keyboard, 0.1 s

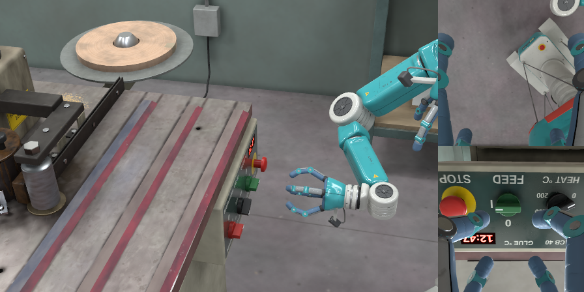R 134 985 1182, -97 0 25, -18 -70 -69, 57, tips 0 -36 123, 35 0 123, 0 35 124, -35 0 123. L 393 679 965, 0 100 0, -50 0 87, 126, tips 0 73 123, 73 0 123, 0 -73 123, -73 0 123. Camera 1641, -3 58 81, 100 5 0

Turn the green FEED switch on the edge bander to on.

R> d1 z2
